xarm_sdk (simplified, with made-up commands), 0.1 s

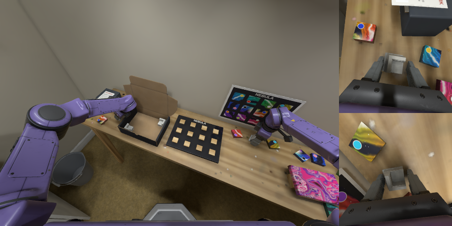R 487 -488 18, 0 0 -100, -75 66 0, 58. L 665 314 25, 32 47 -82, 82 -57 0, 58. Base. Head 0 50. Camera 126 -1 680, 64 0 -77, 0 -100 0
right.set_servo_cartesian([487.1, -487.7, 17.5, -179.8, 0.1, -131.4])
right.set_gripper_position(524)
left.set_servo_cartesian([665.0, 313.6, 25.3, -179.8, -34.9, 55.4])
left.set_gripper_position(524)
base.move(0.0, 0.0, 0.0)
head.move(-0.1, 50.0)

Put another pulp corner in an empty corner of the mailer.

right.set_servo_cartesian([487.2, -486.8, 17.3, -179.8, 0.0, -131.4])
right.set_gripper_position(488)
left.set_servo_cartesian([665.0, 314.7, 23.3, -180.3, -35.2, 55.7])
left.set_gripper_position(488)
